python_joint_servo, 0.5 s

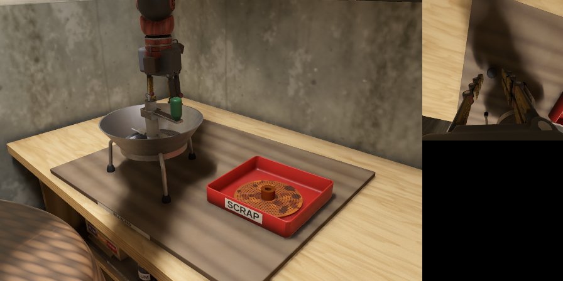R joints -12 54 0 81 0 45 -165, 727 148 77, -1 -1 -100, -6 -100 1, 48. Torso joints 261. Camera -39 -300 405, 84 35 -40, 38 -93 -2
arm.servo_j([-0.209, 0.945, -0.005, 1.413, -0.006, 0.793, -2.873])
arm.gripper.move(0.048)
torso.move(0.261)

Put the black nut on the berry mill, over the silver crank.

arm.servo_j([-0.208, 0.992, 0.021, 1.393, 0.002, 0.735, -2.879])
